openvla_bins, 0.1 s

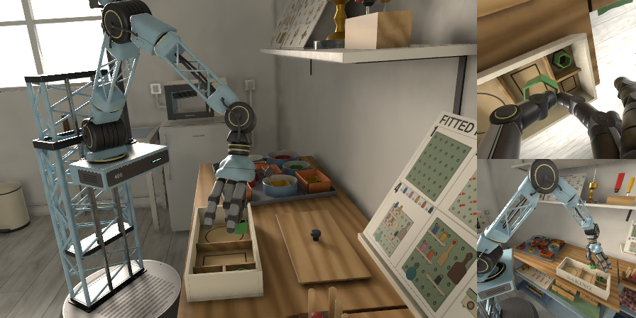R -13 165 978, -7 100 -3, -35 -5 -93, 0, tips 0 -11 175, 30 95 176, 0 9 177, -30 95 176. Camera 604, -6 -95 -30

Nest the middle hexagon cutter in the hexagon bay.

129 135 115 127 132 130 0 128 128 128 128 128 128 128 128 128 128 128 128
